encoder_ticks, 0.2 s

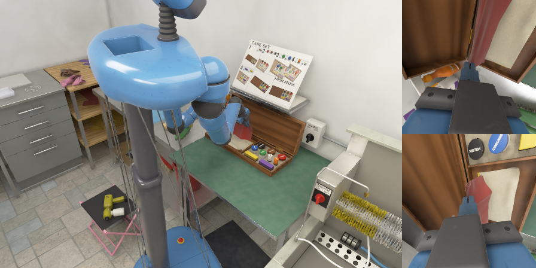R joints -45 32 66 -18 -70 123, 583 202 1019, 54 13 -83, -81 -20 -55, 2. L joints 22 3 109 5 -79 -98, 536 384 1020, 54 13 -83, -81 -20 -55, 2. Torso joints 816. Base. Camera -358 -998 1949, 38 74 -56, 89 -46 0
1532,2417,2801,1845,1251,3448,2,2303,2082,3290,2103,1151,930,2,816,0,0,2048

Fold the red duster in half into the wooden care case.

1545,2455,2715,1839,1311,3456,6,2299,2116,3231,2106,1184,932,0,817,0,0,2048
